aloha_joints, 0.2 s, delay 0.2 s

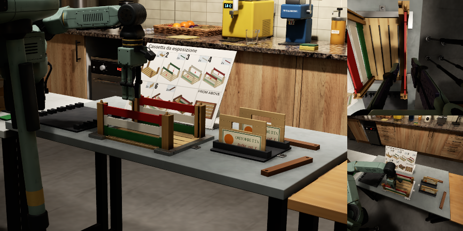R joints -51 113 66 124 58 95 10, 553 -113 160, 0 0 -100, -100 -2 0, 30. Torso joints 590. Base. Camera -775 -1317 522, 77 60 -24, 62 -79 1
[-0.883, 1.970, 1.160, 2.156, 1.012, 1.663, 0.168, 0.25, 0.590, 0.000, 0.000, 0.000]

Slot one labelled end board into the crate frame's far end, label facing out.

[-0.879, 1.971, 1.163, 2.154, 1.014, 1.662, 0.168, 0.25, 0.590, 0.024, -0.037, 0.000]
